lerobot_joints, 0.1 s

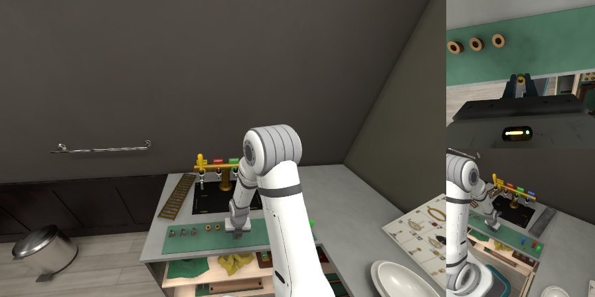R joints -23 33 133 0 14 14, 404 149 64, 0 0 -100, 17 -99 0, 18. Torso joints 552. Base. Camera 12 162 806, 84 11 -53, 13 -99 0
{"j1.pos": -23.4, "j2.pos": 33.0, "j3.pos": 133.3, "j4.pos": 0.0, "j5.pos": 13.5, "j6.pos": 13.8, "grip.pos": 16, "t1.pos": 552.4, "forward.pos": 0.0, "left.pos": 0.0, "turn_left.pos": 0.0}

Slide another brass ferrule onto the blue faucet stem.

{"j1.pos": -19.8, "j2.pos": 30.0, "j3.pos": 127.2, "j4.pos": -0.1, "j5.pos": 22.8, "j6.pos": 10.4, "grip.pos": 0, "t1.pos": 552.3, "forward.pos": 0.1, "left.pos": 0.0, "turn_left.pos": 0.0}
